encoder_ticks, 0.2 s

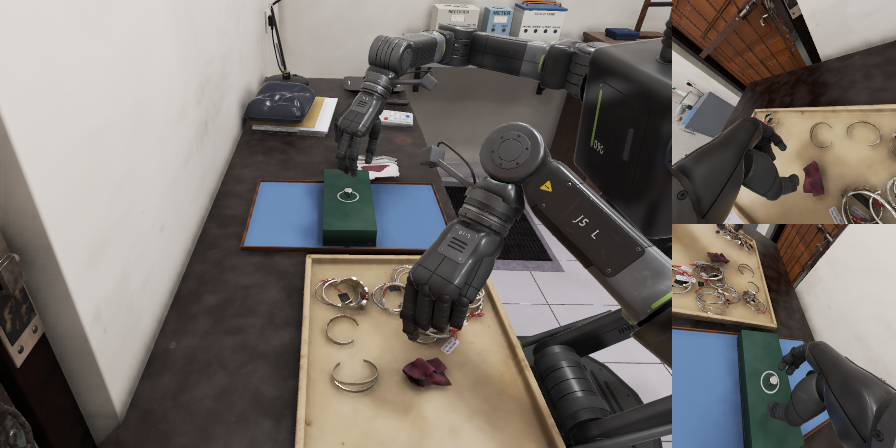R joints 98 46 -84 102 86 -59 5, 539 -119 116, 2 -2 -100, 62 79 0, 48, tips 16 16 124, 24 78 126, 6 79 125, -10 40 62, -22 39 57. L joints 72 61 -51 123 47 -112 87, 473 330 120, 0 0 -100, -72 -69 0, 25, tips 15 -19 125, 15 -75 126, 6 -44 74, -10 -40 66, -22 -39 60. Torso joints 185. Base. Camera 600 750 543, -2 -83 -55, -100 0 2
3165,2576,1092,3214,3029,1381,2100,48,16,16,124,24,78,126,6,79,125,-10,40,62,-22,39,57,2867,2737,1464,3453,2588,773,3042,25,15,-19,125,15,-75,126,6,-44,74,-10,-40,66,-22,-39,60,185,0,0,2048

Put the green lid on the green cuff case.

3213,2619,1097,3260,3073,1349,2106,50,15,14,124,24,79,126,6,80,125,-10,40,63,-21,39,58,2870,2737,1465,3452,2590,771,3041,25,15,-19,125,15,-74,126,6,-44,73,-10,-40,65,-21,-39,60,184,0,0,2048
